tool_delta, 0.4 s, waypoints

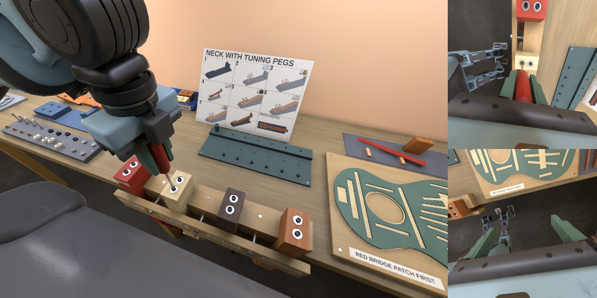R 404 145 -38, 0 100 0, 94 0 -34, 110. L -116 234 180, -1 100 0, 50 1 87, 26. Base. Head 20 48. Camera 448, 0 74 67, 100 0 0

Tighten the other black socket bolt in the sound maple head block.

R500500500 L499503501500501601474 B500500500 E500500
